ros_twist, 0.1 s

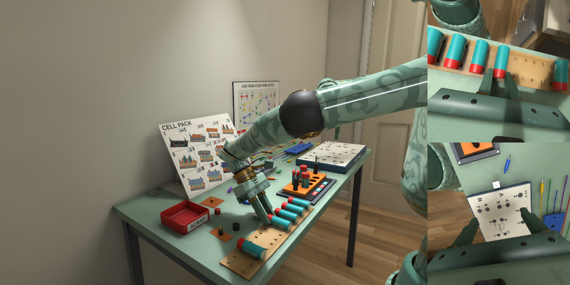R 422 -302 154, 0 0 -100, 99 -12 0, 92. L 456 267 22, -57 6 -82, 12 99 -1, 25. Base. Camera 223 840 388, 57 -79 -22, -82 -57 -5

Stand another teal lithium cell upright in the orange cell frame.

right_twist: {linear: {x: 0.000, y: 0.000, z: 0.000}, angular: {x: 0.00, y: 0.00, z: 0.00}}
right_gripper: {position: 0.092}
left_twist: {linear: {x: -0.006, y: 0.000, z: 0.116}, angular: {x: 0.00, y: 0.00, z: 0.00}}
left_gripper: {position: 0.000}
cmd_vel: {linear: {x: 0.000, y: 0.000}, angular: {z: 0.00}}
